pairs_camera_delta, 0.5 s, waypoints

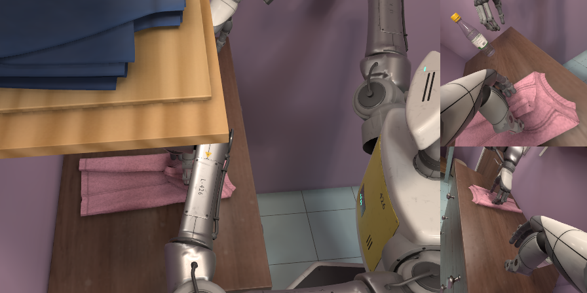R -23 -244 1320, -15 65 75, -65 50 -56, 38, tips 14 24 134, 25 77 135, 6 78 135, -11 79 132. L -77 47 1169, 2 74 68, 14 67 -73, 63, tips 12 -11 134, 25 -91 135, 7 -91 135, -11 -91 132. Base. Camera 1150, 1 -63 -77

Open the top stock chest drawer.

R: position x=+0 y=+0 z=-1 grip=+1 thumb thumb_x=+0 thumb_y=+0 thumb_z=+0 index index_x=+0 index_y=+0 index_z=+0 middle middle_x=+0 middle_y=+0 middle_z=+0 ring ring_x=+0 ring_y=+0 ring_z=+0 | L: position x=+17 y=+70 z=-63 rotation rx=+0.6 ry=-0.5 rz=-0.4 thumb thumb_x=+0 thumb_y=+0 thumb_z=+0 index index_x=+0 index_y=+0 index_z=+0 middle middle_x=+0 middle_y=+0 middle_z=+0 ring ring_x=+1 ring_y=+0 ring_z=+0 | base forward=+0 left=+0 turn_left=+0.0
